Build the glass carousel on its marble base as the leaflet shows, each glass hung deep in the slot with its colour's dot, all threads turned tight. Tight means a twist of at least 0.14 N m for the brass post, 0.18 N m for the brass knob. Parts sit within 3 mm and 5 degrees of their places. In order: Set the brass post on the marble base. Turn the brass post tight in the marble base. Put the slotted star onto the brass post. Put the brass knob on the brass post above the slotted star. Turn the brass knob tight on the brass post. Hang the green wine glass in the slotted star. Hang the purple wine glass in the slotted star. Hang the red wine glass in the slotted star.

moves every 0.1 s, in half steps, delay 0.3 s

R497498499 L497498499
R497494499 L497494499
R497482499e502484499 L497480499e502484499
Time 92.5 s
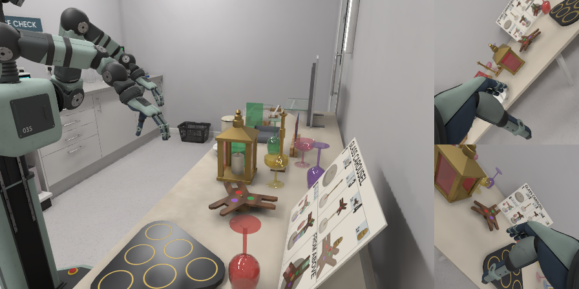C520 R451567459500600501596501472081t513490603i518589604m503590605r489590602e372500430 L425563558499600499404499528080t513510603i518411604m503411605r489410602e376483521

R496464499e502466499 L496464499e502466499
R496450499e500456500 L496450499e499456498
R495448497e499456503 L495448497e497458497
R497452499e501460502 L497452497e499460496
R497458499e503462501 L497458499e504460499
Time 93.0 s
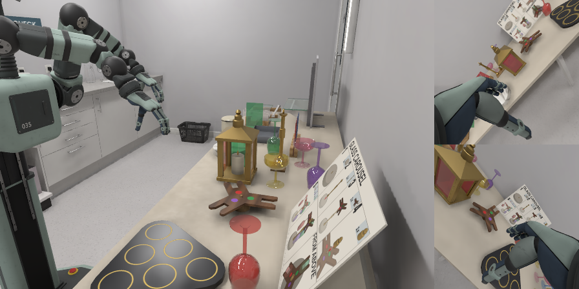C520 R451562459500600501596501472081t513490603i518589604m503590605r489590602e372496430 L425558558499600499404499528080t513510603i518411604m503411605r489410602e375479521

R497460499e502462499 L499458498e504460501
R497462499e504462499 L497460499e504460501
R497472499e506466498 L496470499e511464503
R497486497 Le511480503
L497498499
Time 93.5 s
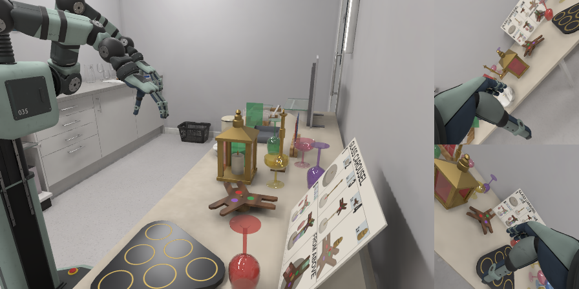C520 R451549459500600501596501472081t513490603i518589604m503590605r489590602e372484430 L426546558499600499404499528080t513510603i518411604m503411605r489410602e375467521

hold
hold
R496496499
hold
Lr500502500
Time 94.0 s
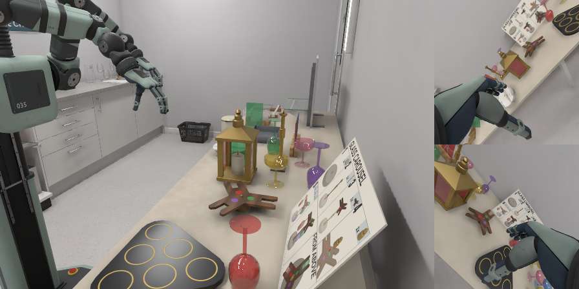C520 R451547459499600501596501472081t513490603i518589604m503590605r489590602e372479430 L426543558499600499404499528080t513510603i518411604m503411605r489410602e376462522

Li501500500m501500500r500521501
Li502500500r501546487
Lm502500500r502551465
Lr502534454
hold
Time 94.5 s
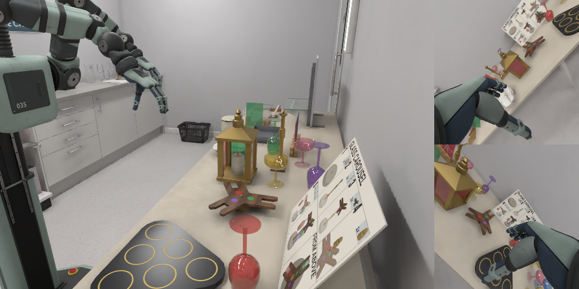C520 R451547459500600501596501472081t513490603i518589604m503590605r489590602e372479430 L425543558499600499404499528080t513510603i519411604m504411605r490432602e376462522

hold
hold
R487498481500504500500 L497486497501500497500t500498501i500505501m500502500
R477498461500506500500 L497476497t500495501i500508501m500506500r500500499
R465496438500510500500 L495480497t500492501i500511501m500509500
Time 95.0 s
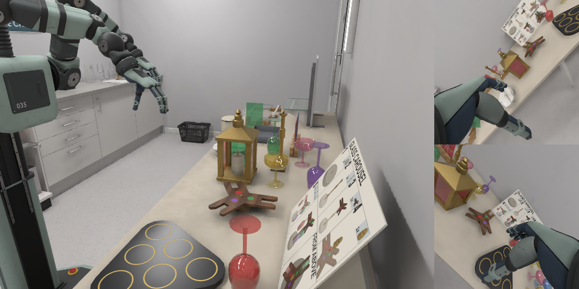C520 R451547459499600501596501472081t513490603i518589604m503590605r489590602e372479430 L425543558499600499404499528080t513511603i520411604m505411605r492466556e376462522

R457494421500512500500 L495490497t500489501i500510500m500510500
R454494412500514500500 Lt500490501i500505500m500511500
R453496410500516500500 Li500504500m500505500
R451496409500516500500 Lt500495499i500504500m500505500
R448496408500516500500e457500434 Lt500501500i500503500
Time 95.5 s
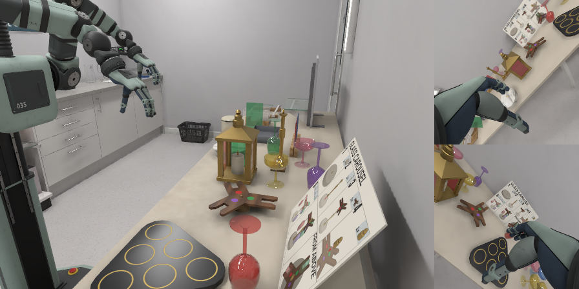C520 R443546443500600501593501463081t513490603i518589604m503590605r489590602e365476417 L425540557500600500404500528063t513499606i520425605m505422605r492466555e374462521

R449494409500516500500e456504439 Lt500485500i500510500m500510499r500500498
R451494409500516500500e454504444 Lt500501499i500501500m500502500r500501500
R451496409498516501500e453506448 Lt500500499r500500501
R449496409498516501500 Lt500502499i500498500m500499500r500500501
R449494409500516500500 Lt500501500i500498500m500499500
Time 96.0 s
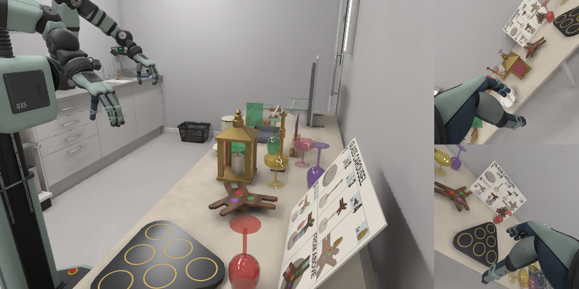C520 R431545420500600501587500451081t513490603i518589604m503590605r489590602e356475403 L425540557500600500404500528047t513491606i520431606m505431605r492466555e374462521

R451494409500516500500
R451496409500516500500
R450496411498516501500
R450496413498516501500
R457494420500516500500e460524467
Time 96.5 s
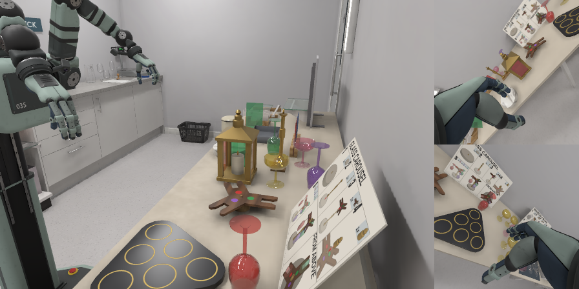C520 R419544395501600501579500438081t513490603i518589604m503590605r489590602e341477389 L425540557500600500404500529052t513493605i520429606m505429605r492466556e374462521

R463496434500512500500
R472498453499508503500
R484498476
R494498496500502500500
hold
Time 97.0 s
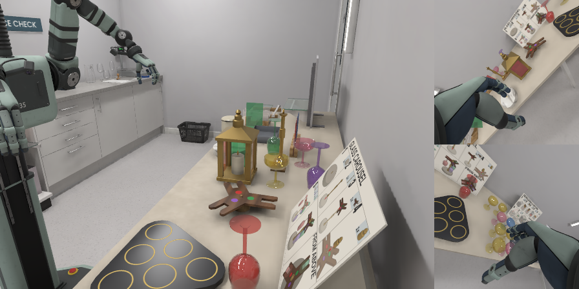C520 R407543373500600500570500428081t513490603i518589604m503590605r489590602e327483379 L425540557500600500404500529052t513494605i520428606m505429605r492466556e374462521

hold
hold
hold
R497496503 L496498501
hold
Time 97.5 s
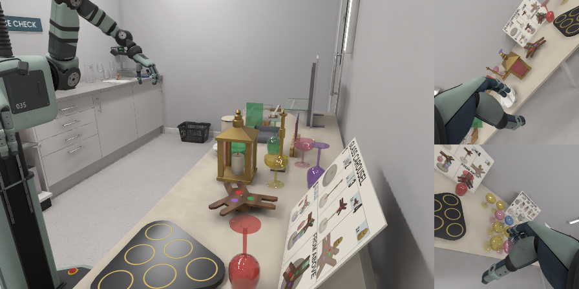C520 R407543372500600500569500428081t513490603i518589604m503590605r489590602e326484379 L425540557500600500404500528052t513494605i520428606m505429605r492466556e374462521

hold
L497500503
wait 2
B502501499
B508503496
B516506491
B525510487
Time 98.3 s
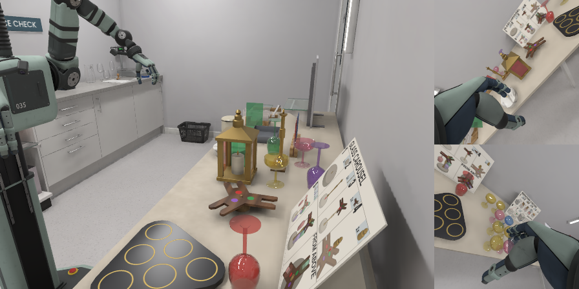C520 R407543372500600500569500428081t513490603i518589604m503590605r489590602e326483379 L425540557500600500404500529052t513494605i520428606m505429605r492466556e374462521

B533513483
B540515479
B545517476
B549518474
B553519472
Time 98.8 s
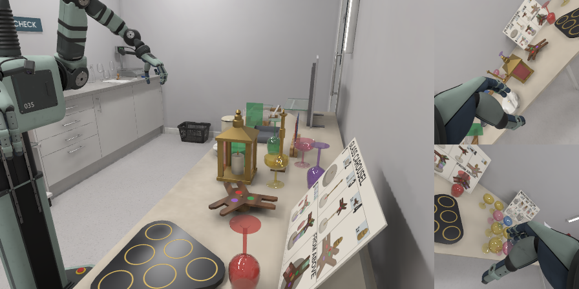C520 R412543370500600501566500425081t513490603i518589604m503590605r489590602e333483380 L437539554500600500405500532052t513494605i520428606m505429605r492466556e386462519

R496498501 B555520471
B556521471
B555520472
B552519473
B548518474
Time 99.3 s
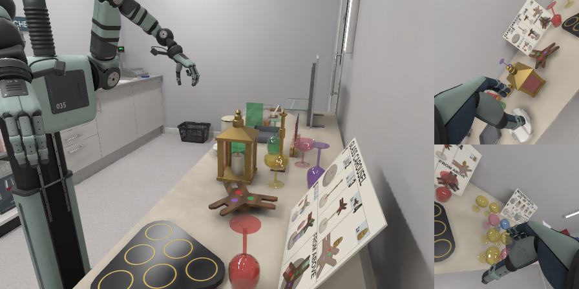C520 R429543362500600500559500419081t513490603i518589604m503590605r489590602e350483380 L472540543500600500409500541052t513494605i520428606m505429605r492466556e417462513

B543517477
B537514481
B530511484
B522508488
B513505493
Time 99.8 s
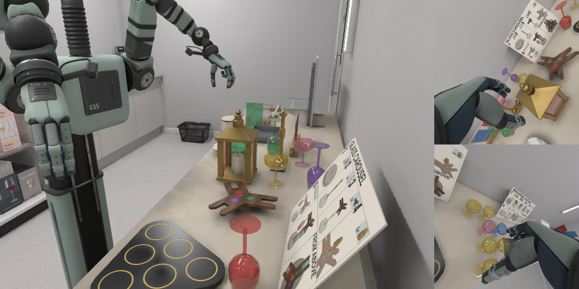C520 R445543353500600500550500414081t513490603i518589604m503590605r489590602e367483378 L506540528500600500414500550052t513494605i520428606m505429605r492466556e447462505

hold
hold
hold
hold
hold
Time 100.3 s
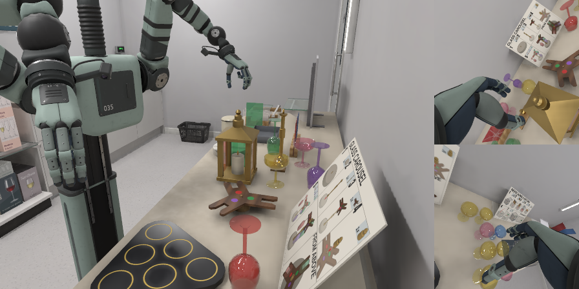C520 R450543349500600500547500412081t513490603i518589604m503590605r489590602e374484377 L518540522500600500415500553052t513494605i520428606m505429605r492466556e458462501

L507502502
L516506510
L530510520
L548518530
L563524538
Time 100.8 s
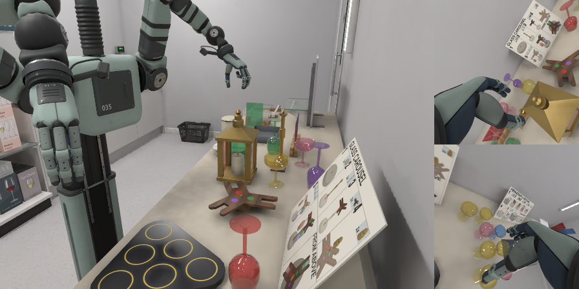C520 R450543349500600500547500412081t513490603i518589604m503590605r489590602e374483377 L518540522500600500415500553052t513494605i520428606m505429605r492466556e458462501

L575528543500502500500
L582528544
R499498503 L582528544
L580528545
L580528545499500498500
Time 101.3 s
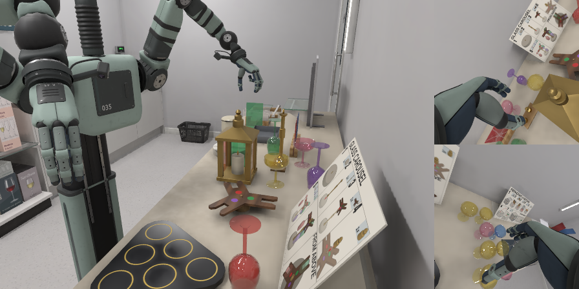C520 R450543349500600500547500412081t513490603i518589604m503590605r489590602e374483377 L532545530500600500416500554052t513494605i520428606m505429605r492466556e472465510

L580528543499502498500
L580530543
L575532543
L559538533
L541544522
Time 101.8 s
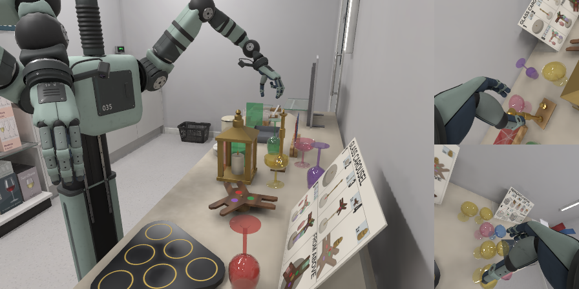C520 R450543349500600500547500412081t513490603i518589604m503590605r489590602e374483377 L555553541499600500416499555052t513494605i520428606m505429605r492466556e488475527

L520538510
L506526504
L498512501
hold
hold
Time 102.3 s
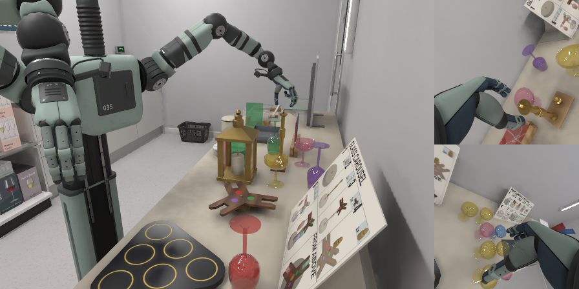C520 R450543349500600500547500412081t513490603i518589604m503590605r489590602e374483377 L569565549499600500417499555052t513494605i520428606m505429605r492466556e498488539

hold
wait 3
L497496497
hold
L496498499
hold
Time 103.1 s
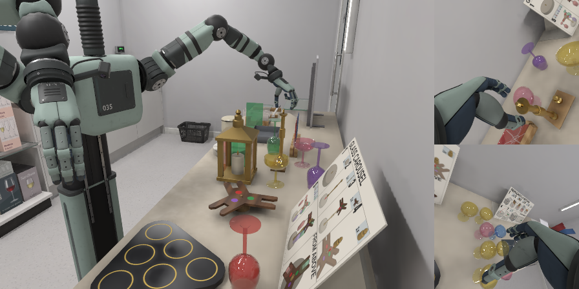C520 R450543349500600500547500412081t513490603i518589604m503590605r489590602e374483377 L569566549500600500417500555052t513494605i520428606m505429605r492466556e499489539

hold
L498510501500502500500
L496522499
L494536500
L496542501
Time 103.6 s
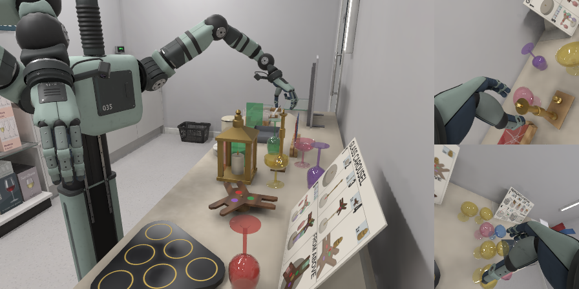C520 R450543349500600500547500412081t513490603i518589604m503590605r489590602e374483377 L569566549500600500417500555052t513494605i520428606m505429605r492466556e498488539

L496544501
L496540501501500497500t500499500i500501500m500502500e516526492
L496532501t500496500i500504500m500505500
L497520499t500492500i500508500m500508500
L497510499t500489500i500510500m500510500
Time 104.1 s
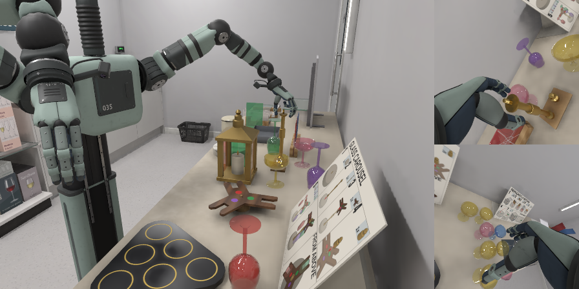C520 R450543349500600500547500412081t513490603i518589604m503590605r489590602e374483377 L569575549499600500417500556052t513494605i520428606m505429605r492466556e501493539

Lt500489500i500511500m500511500
Lt500490500i500512500m500512500
Lt500490500i500512500m500511500
Lt500489500i500506500m500505500
Lt500495500i500505500m500504500
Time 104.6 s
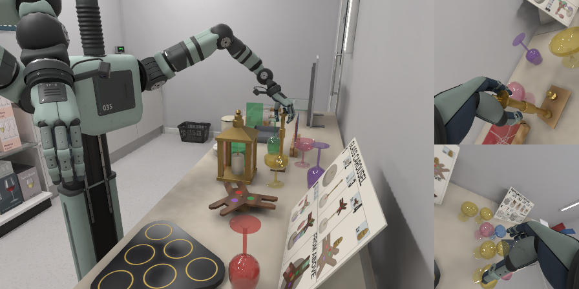C520 R450543349500600500547500412081t513490603i518589604m503590605r489590602e374483377 L569581549500600500417500556028t513482605i520440606m505441605r492466556e503496538

Li500502500
Lt500497498i500505498m500502499
Lt501492497i499506497m500503498r500500498
Lt501490497i499507498m500504498
Lr500500497
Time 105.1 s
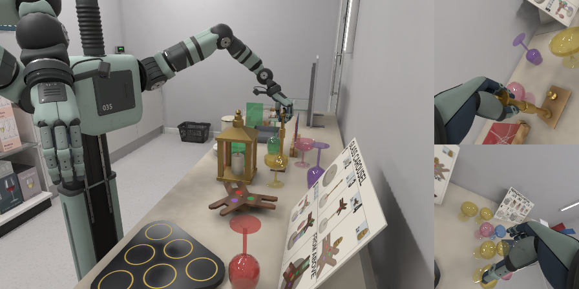C520 R450543349500600500547500412081t513490603i518589604m503590605r489590602e374483377 L569581549500600500417500556011t513474605i520449606m505450605r492466556e503496538

Lt501493498i499505498m500502499
Lr500500498
Lr500500498
L496494499r500500498
L496478499
L496460499i499506499r500500498
L487448504500496500500
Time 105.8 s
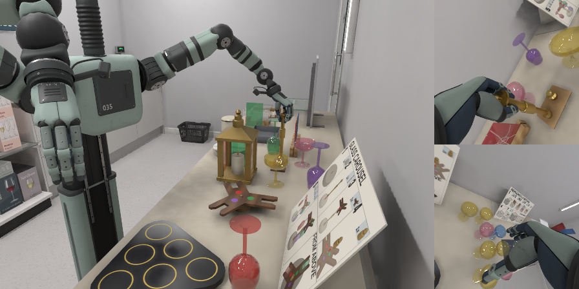C520 R450543349500600500547500412081t513490603i518589604m503590605r489590602e374483377 L569581549500600500417500556009t513472604i520449605m506451604r492466551e503496538

L475444513500492500500
L453456524500488500500t501491498i499507498m499503499r500499498
L432472537500486500500t501490497
L416486547500484500500m500504499
L408494552499482503500t502489497i498508497r500499499
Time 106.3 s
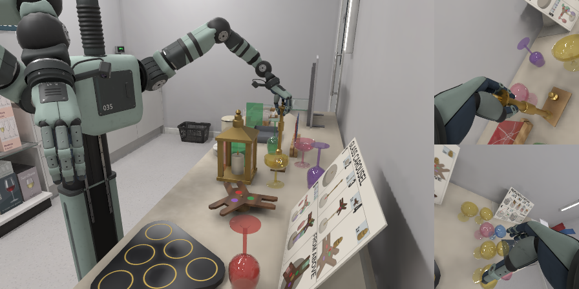C520 R450543349500600500547500412081t513490603i518589604m503590605r489590602e374483377 L566570551501600500415500553009t513472604i520449606m506451604r492466549e498487537

L404498555501482502500i498509497
L404498555501482502500
L406490554500482500500
L406484554500482500500
L408478552501482502500
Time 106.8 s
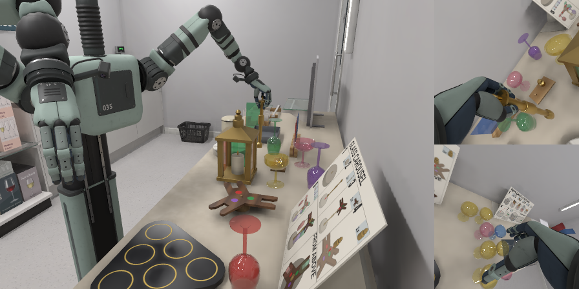C520 R450543349500600500547500412081t513490603i518589604m503590605r489590602e374483377 L545568563500600500408500539008t513472604i520450606m505453604r492465547e492480537

L413476548499482503500e477484514
L428488538498484501500e485492518
L445506531500488500500
L468520519501492502500
L484524509501494502500
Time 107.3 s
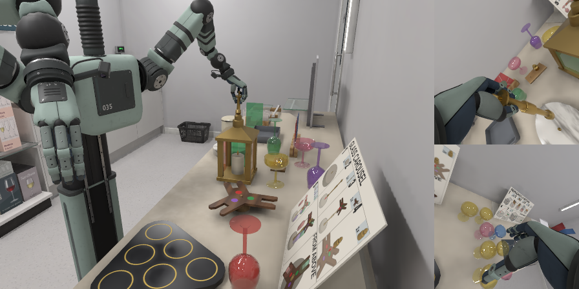C520 R450543349500600500547500412081t513490603i518589604m503590605r489590602e374483377 L519563578501600500402501521008t513472604i521450606m505453604r492464547e484474544

L492514503
hold
hold
hold
L504498501
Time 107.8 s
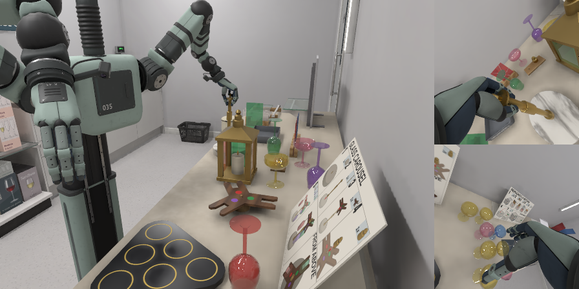C520 R450543349500600500547500412081t513490603i518589604m503590605r489590602e374483377 L513568581500600500401500516008t513472604i521450606m505453604r492464547e484475547

L513498500
L513498500
L508498499
hold
hold
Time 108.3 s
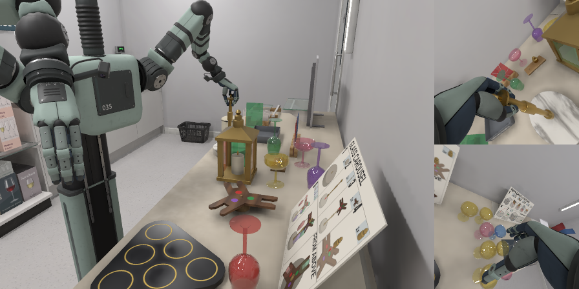C520 R450543349500600500547500412081t513490603i518589604m503590605r489590602e374483377 L515568581500600500401500516008t513472604i521450606m505453604r492464547e485475547

hold
hold
hold
L499498498
L499500498
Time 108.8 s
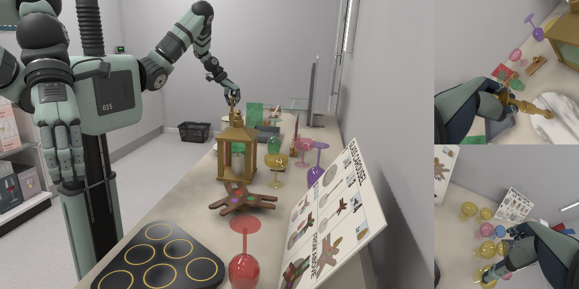C520 R450543349500600500547500412081t513490603i518589604m503590605r489590602e374483377 L516568581500600500401500516008t513472604i521450606m505453604r492464547e485476546

hold
L498500501
L498502501
L497502499
L496500499
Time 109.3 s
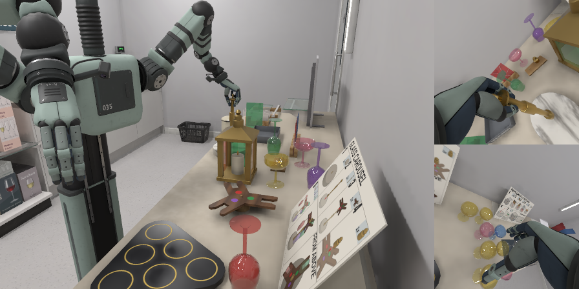C520 R450543349500600500547500412081t513490603i518589604m503590605r489590602e374483377 L516569581500600500401500516008t513472604i521450606m505453604r492464547e485476546

L496500499
L498500501
L498500501
L498500501
L496500499t503490497i498510497r500499500
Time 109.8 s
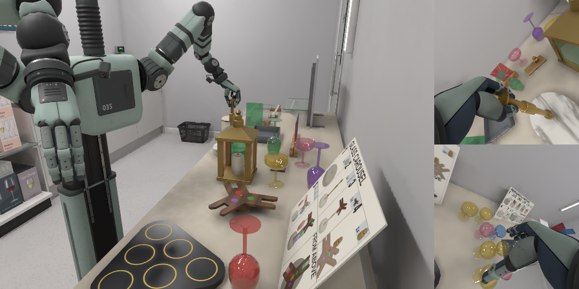C520 R450543349500600500547500412081t513490603i518589604m503590605r489590602e374483377 L516570581500600500401500516008t513472604i521450606m505453604r492464547e486476547

L497496499
hold
L498498501
hold
hold
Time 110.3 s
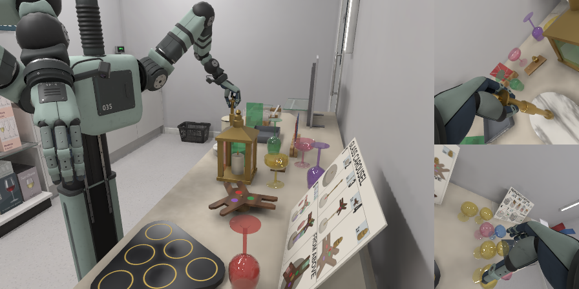C520 R450543349500600500547500412081t513490603i518589604m503590605r489590602e374483377 L516570581500600500401500516008t513472604i521450606m505453604r492464547e486477547

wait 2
L496498499500510500500
L496498501499526498500
L498498501499536498500
L498500501500538500500
L500500500500538500500
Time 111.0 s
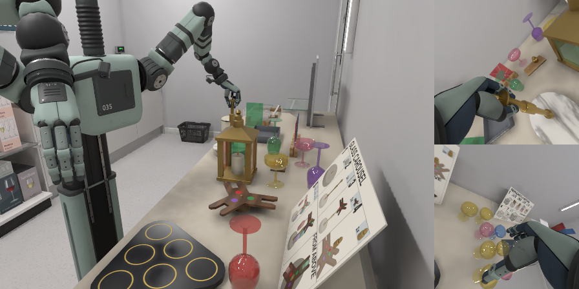C520 R450543349500600500547500412081t513490603i518589604m503590605r489590602e374483377 L516570581500600500402500521008t514472604i521450606m506453604r492463547e486477550

L500500500500538500500
L497500499500538500500
L497498499500538500500
L498498501500538500500
L498500501500538500500
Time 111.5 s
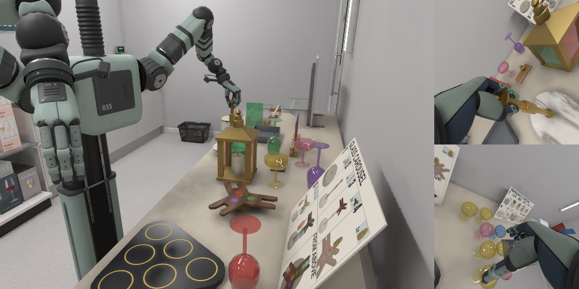C520 R450543349500600500547500412081t513490603i518589604m503590605r489590602e374483377 L517570581500600500414500551008t514473605i521450606m505453604r492463547e485480556

L498500501500538500500t501489496i497510496m500501499
L497498499500538500500
L497498499500538500500
L498500501500538500500
L497498499500540500500
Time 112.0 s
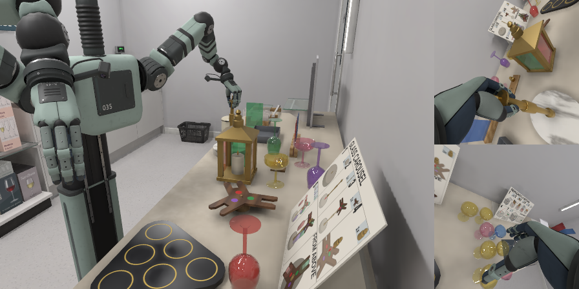C520 R450543349500600500547500412081t513490603i518589604m503590605r489590602e374483377 L517570581500600500437500578008t514472604i521450606m505453604r492463547e485484562

L497498499500538500500
L497498499500538500500
L496498499499538498500
L496498499500538500500
L497498499500538500500
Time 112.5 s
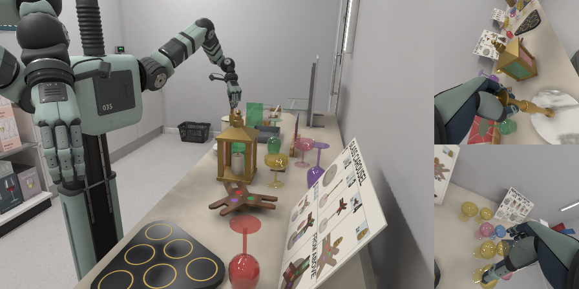C520 R450543349500600500547500412081t513490603i518589604m503590605r489590602e374483377 L517571581500600500469500595008t514473604i520450606m506453604r492463547e485489567

L497498499502538499500
L493498498502538499500t500489497m500501500
L491498499500538500500
L489500499500538500500
L490500501502538499500
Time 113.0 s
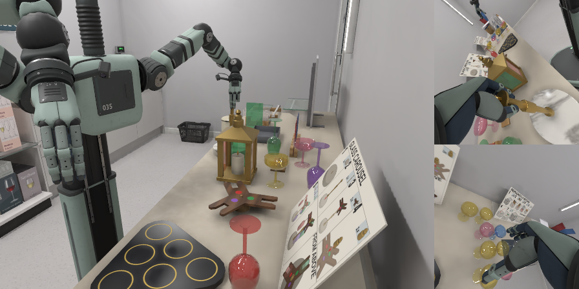C520 R450543349500600500547500412081t513490603i518589604m503590605r489590602e374483377 L516571581500600500509500600008t514472604i520450606m506453604r492463547e483494573

L489498499502538499500
L491498499500538500500
L491500499500538500500
L492500501501532497500
L494498502502522499500
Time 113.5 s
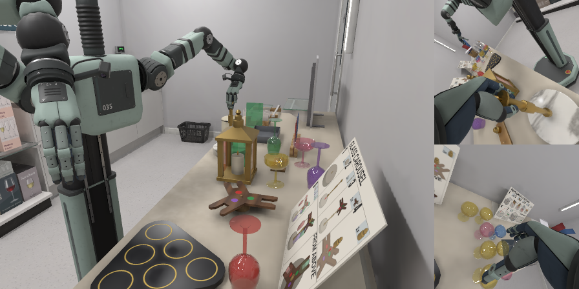C520 R450543349500600500547500412081t513490603i518589604m503590605r489590602e374483377 L514572581500600500544500590008t513472604i520450606m506452605r492463547e484498575

L496496499502520499500
L496498501502522499500
L496498501500518500500
L496498501500508500500
hold
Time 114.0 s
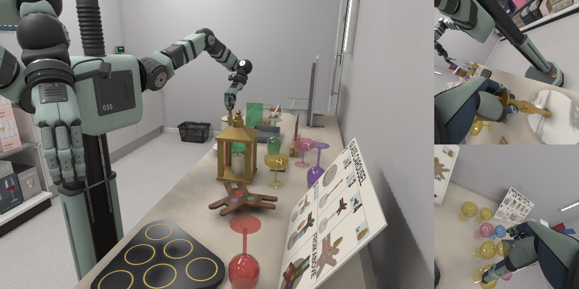C520 R450543349500600500547500412081t513490603i518589604m503590605r489590602e374483377 L514572581500600500563500577009t513472604i520450606m505452605r492463547e486498573

hold
Lt502490497m500502499
L496500501502504499500t501495499i499505499m500501500
L496500499502506499500t499500500i500499500m500499500e511488482
L496498499500502500500t500501500e503488489
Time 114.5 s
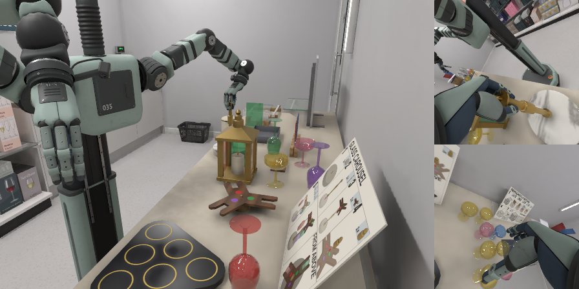C520 R450543349500600500547500412081t513490603i518589604m503590605r489590602e374483377 L514573581500600499570501572008t513472604i520450606m505452605r492463547e486499573

L497498499500490500500e495490497
L498500501499470498500t500501500i500499500m500499500e484482503
L498498501499448498500i500498500m500498500
L497498499500426500500t500505500i500494500m500493500r500500501
L497498499500410500500t500508500i500491499m500489500r500501504
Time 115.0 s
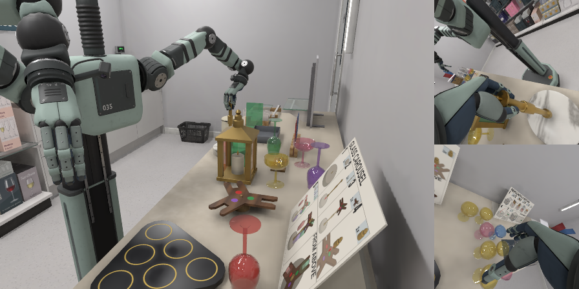C520 R450543349500600500547500412081t513490603i518589604m503590605r489590602e374483377 L514573581500600500567500574012t512474605i520448606m505451605r492463547e487496571

L498498501500402500500t500511500i500489500m500487501r500503505e475464494
L496498501500400500500t500510500i500491500m500490501r500502506e491464478
L496498499500400500500t500506500m500494500e499462465
L497498499500400500500r500500503e505462456
L498498501500400500500r500500502e516468446
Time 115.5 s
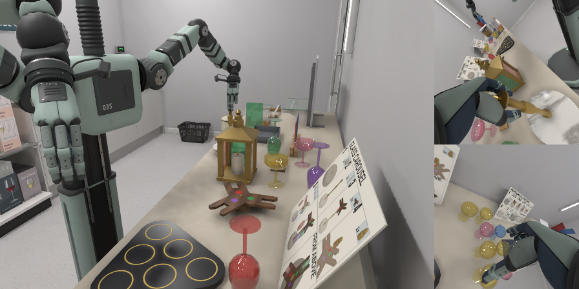C520 R450543349500600500547500412081t513490603i518589604m503590605r489590602e374483377 L514573581500600500496500600032t512483605i520438606m505439605r492466551e479489573

L496498501500400500500e518470441
L496498501500400500500e522474434
L498496501501400497500
L498498501502400499500
L498498501500402500500e521480411
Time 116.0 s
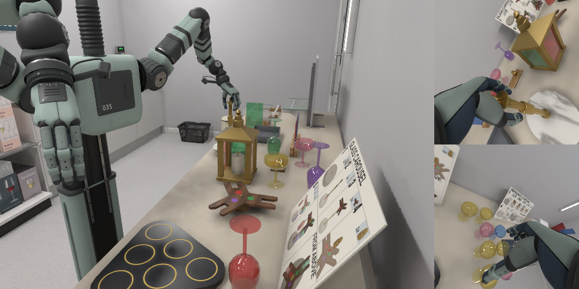C520 R450543349500600500547500412081t513490603i518589604m503590605r489590602e374483377 L514573581499600499412500547040t512487605i520434606m505434605r492466555e482478557

L498496501500402500500
L498496501499402498500
L499498498499404498500
L500498500500406500500
L500496500500406500500
